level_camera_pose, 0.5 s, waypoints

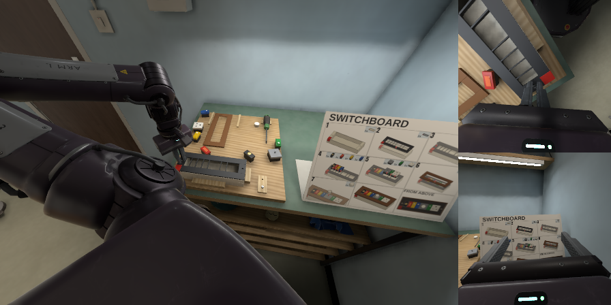R 443 219 80, 36 7 93, 93 -11 -35, 110. L -177 425 365, 0 100 0, -77 0 -63, 8. Base. Head 50 47. Camera 1365, 0 73 68, 100 0 0
R611555270536507593593489465110 L456606341500600500423500437008 B500500500 E500500

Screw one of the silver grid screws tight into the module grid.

L456607341500600500423500436018
